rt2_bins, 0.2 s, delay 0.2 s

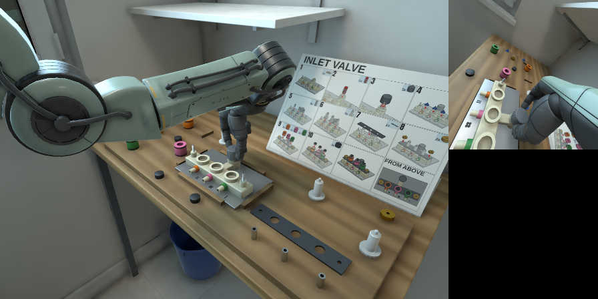R 426 -435 86, 0 -1 -100, 96 29 0, 26, tips 19 25 149, 20 87 150, 8 52 89, -14 48 79. Base. Camera -176 -351 448, 85 -8 -52, -11 -99 -2

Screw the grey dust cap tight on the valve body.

0 128 128 128 128 128 151 221 128 129 128 128 128 128 128 128 128 128 128 128 128 128 128
